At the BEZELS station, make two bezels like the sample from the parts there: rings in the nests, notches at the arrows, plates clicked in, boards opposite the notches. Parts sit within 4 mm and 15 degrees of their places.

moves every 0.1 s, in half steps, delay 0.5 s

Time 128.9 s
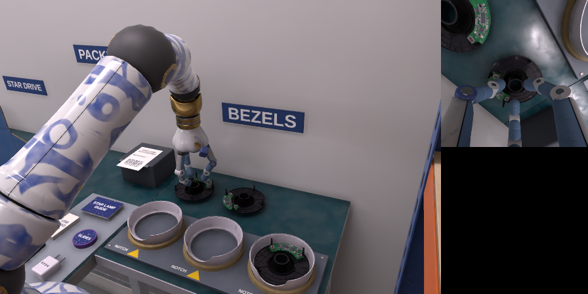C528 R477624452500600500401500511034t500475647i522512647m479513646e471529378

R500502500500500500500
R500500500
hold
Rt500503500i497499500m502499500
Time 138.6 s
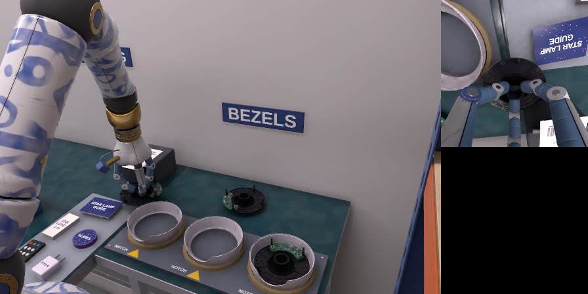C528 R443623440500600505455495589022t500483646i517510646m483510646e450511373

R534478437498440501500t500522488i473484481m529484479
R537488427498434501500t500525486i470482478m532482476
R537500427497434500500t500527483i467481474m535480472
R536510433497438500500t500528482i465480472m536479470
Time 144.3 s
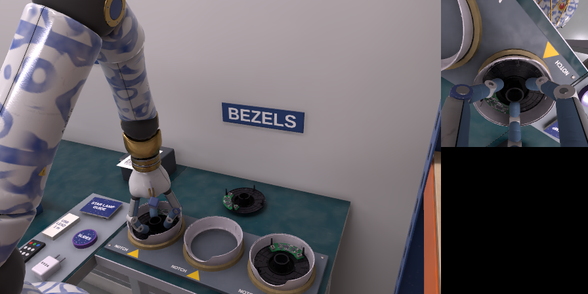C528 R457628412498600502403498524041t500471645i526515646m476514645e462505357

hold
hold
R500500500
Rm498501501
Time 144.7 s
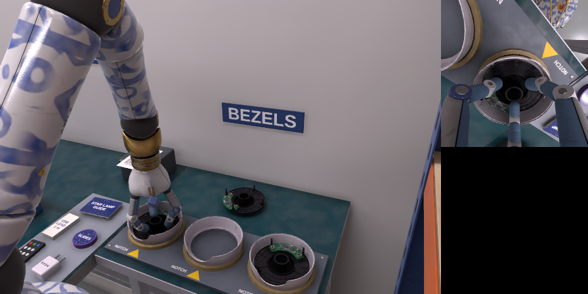C528 R457627412498600502403497524037t500472645i522512645m477513645e462505356

R500496500t500504501i497498501m503499501
R500490500t500504500
R500480500t500504500m504498500
R500468500t500508497i490494496m510494496
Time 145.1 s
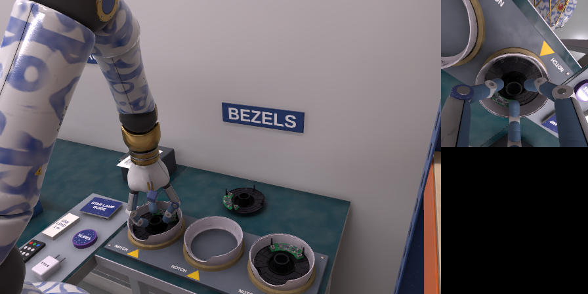C528 R457624412498600502403497524040t500471646i524514646m476514646e461504355

R504468502506502498500t500501500i499499500m501499500
R512480504514508495500
R523488508527516490500
R540492516541526486500
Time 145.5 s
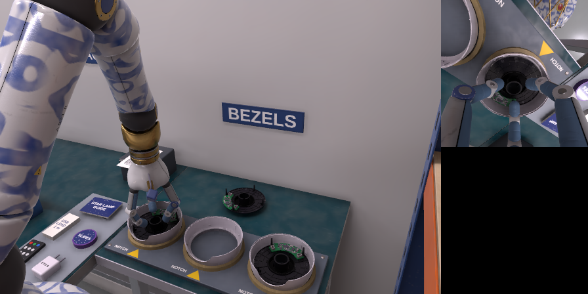C528 R456624412498600502403497524041t500472647i524514647m475514647e461503354

R546492517546532485500
R543496516539530490500
R540500516531526493500
R544502518527526496500
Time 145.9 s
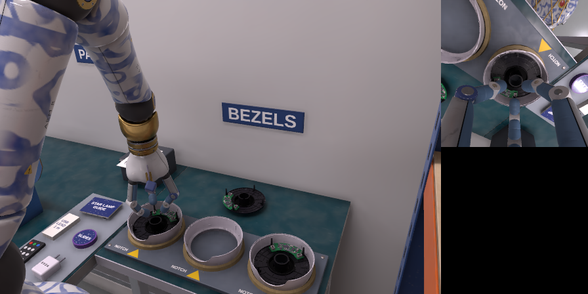C528 R458618413500600507404498526031t500476646i520511646m480512646e458500350

R549500521526532499500
R561500528524538503500
R580502537517546510500
R592506540507552517500
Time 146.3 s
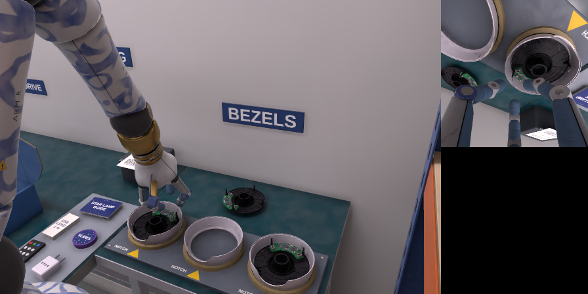C528 R466616416512594532410497543034t500475647i521512647m478512647e448495345

R583510537496548522500
R566508532487540524500
R561506531481534525500e586542508
R558508530473534531500
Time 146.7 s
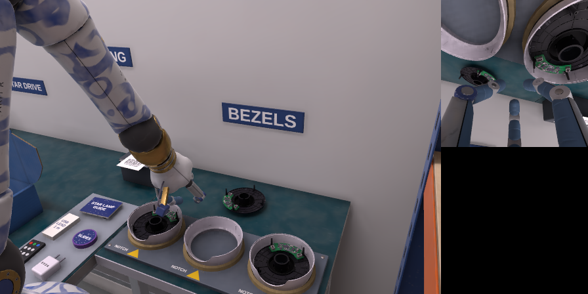C528 R477617422522585547423486562034t500475647i521512647m478512647e440496353

R552512529467532533500
R547514525465528530500
R535514519470522524500
R522512511477514516500
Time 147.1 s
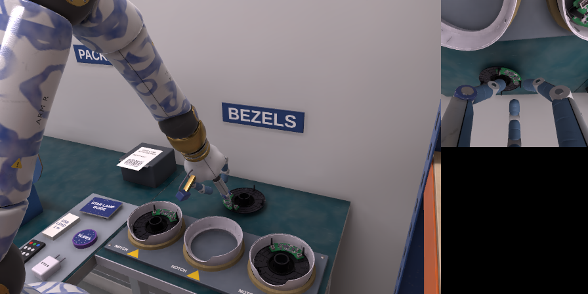C528 R494618429525588539449477583034t500475647i521512647m478512647e458503356

R512508506487508509500
hold
R502500499
hold
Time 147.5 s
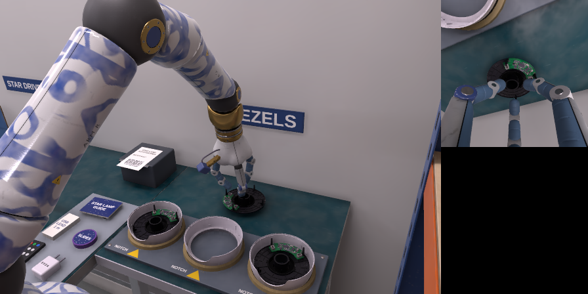C528 R506621435508599511478491597034t500475647i521512647m478512647e473517364

hold
hold
R500506503499516498500
R500514503499530498500
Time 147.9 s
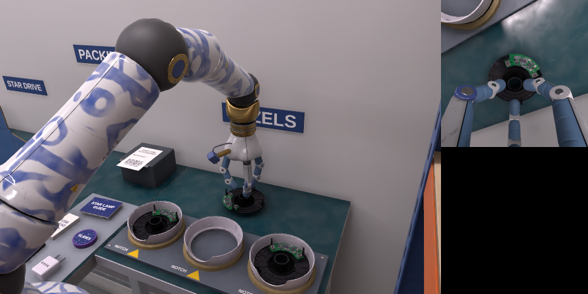C528 R509623436499600500486500599034t500475647i521512647m478512647e477526370

R497524502500530500500
R497528500500522500500
R500524500500512500500
R500516500
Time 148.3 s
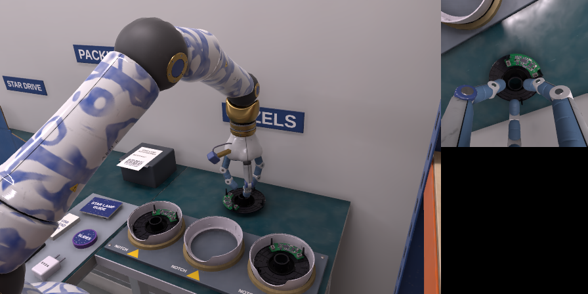C528 R509623436500600500486500599034t500475647i521512647m478512647e477526370

R500508500
hold
hold
hold
